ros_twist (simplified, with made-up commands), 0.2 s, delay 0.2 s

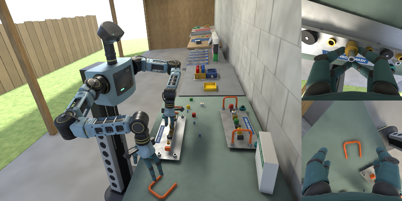R 459 -416 1020, 0 1 -100, -91 42 0, 112, tips 18 -65 131, 19 65 131, -19 65 131, -19 -65 131. L 381 22 935, -10 -5 -99, 43 -90 0, 23, tips 19 19 130, 19 -20 131, -19 -5 125, -19 6 125. Base. Camera 797 -918 1607, -44 79 -43, 89 43 -12

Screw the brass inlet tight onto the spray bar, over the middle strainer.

right_twist: {linear: {x: 0.000, y: 0.000, z: 0.000}, angular: {x: 0.00, y: 0.00, z: 0.00}}
right_gripper: {position: 0.112}
right_thumb: {thumb_x: 0.000, thumb_y: 0.000, thumb_z: 0.000}
right_index: {index_x: 0.000, index_y: 0.000, index_z: 0.000}
right_middle: {middle_x: 0.000, middle_y: 0.000, middle_z: 0.000}
right_ring: {ring_x: 0.000, ring_y: 0.000, ring_z: 0.000}
left_twist: {linear: {x: 0.012, y: 0.038, z: -0.001}, angular: {x: 0.01, y: 0.01, z: -2.18}}
left_gripper: {position: 0.008}
left_thumb: {thumb_x: 0.000, thumb_y: 0.000, thumb_z: 0.000}
left_index: {index_x: 0.000, index_y: 0.000, index_z: 0.000}
left_middle: {middle_x: 0.000, middle_y: 0.000, middle_z: 0.000}
left_ring: {ring_x: 0.000, ring_y: 0.000, ring_z: 0.000}
cmd_vel: {linear: {x: 0.000, y: 0.000}, angular: {z: 0.00}}
